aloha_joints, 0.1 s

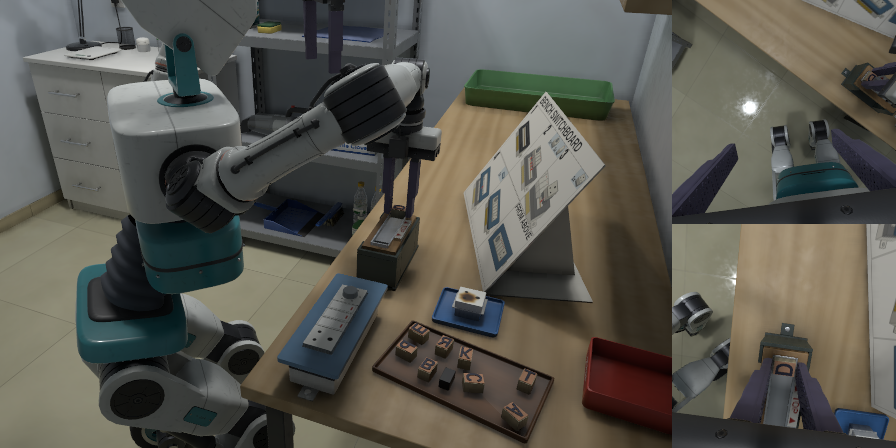R joints -45 143 57 103 -57 81 7, 431 -185 99, 0 0 -100, 72 -70 0, 33. L joints 159 9 -124 70 -23 105 -132, 367 69 339, 0 0 -100, 0 -100 0, 128. Torso joints 195. Base. Camera -47 -1021 595, 33 81 -49, 93 -38 1
[2.782, 0.164, -2.156, 1.220, -0.401, 1.827, -2.307, 1.00, -0.786, 2.494, 1.001, 1.805, -0.988, 1.418, 0.131, 0.26, 0.195, 0.000, 0.000, 0.000]

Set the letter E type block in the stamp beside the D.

[2.782, 0.164, -2.156, 1.220, -0.401, 1.827, -2.306, 1.00, -0.746, 2.484, 1.010, 1.783, -0.957, 1.467, 0.106, 0.33, 0.195, 0.000, 0.000, 0.000]
